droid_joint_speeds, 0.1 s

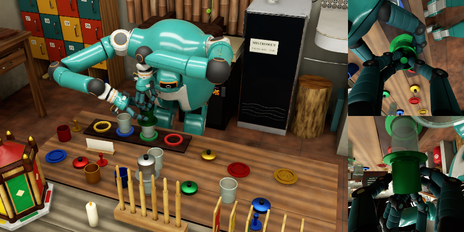R joints 72 66 -47 124 115 -51 -137, 370 -11 888, -21 82 -54, -97 -26 0, 53, tips 0 -35 145, 12 35 146, -12 34 146. L joints 121 42 -71 118 -79 91 -103, 365 -5 921, 0 -1 -100, -90 43 0, 7, tips 0 12 144, 12 -15 147, -12 -9 145. Torso joints 384. Base. Camera 1580 525 1723, -80 -27 -54, -31 95 -2

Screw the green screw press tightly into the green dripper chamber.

[0.00, 0.00, 0.00, 0.00, 0.00, 0.00, 0.00, 0.50, 0.000, -0.052, 0.000, 0.000, 0.053, 0.000, 0.000, 0.060, 0.000, 0.05, 0.01, 0.05, -0.03, 0.07, 0.05, -0.02, 0.82, 0.000, 0.017, 0.005, 0.000, -0.010, -0.001, 0.000, -0.011, 0.005, 0.000, 0.000, 0.000, 0.00]
